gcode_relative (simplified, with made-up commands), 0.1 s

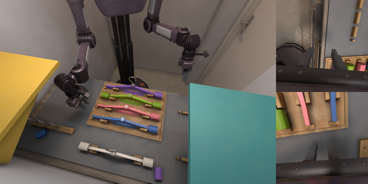R 456 -330 949, 4 6 -100, 86 -52 0, 24. L 452 279 1002, 27 0 -96, 85 -47 24, 48. Base. Camera 852 -120 1595, -52 14 -84, 26 96 -1

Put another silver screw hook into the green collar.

T1 G91 G1 X16.9 Y-21.8 Z-4.2 A0.5 B0.0 C0.4 S23.7
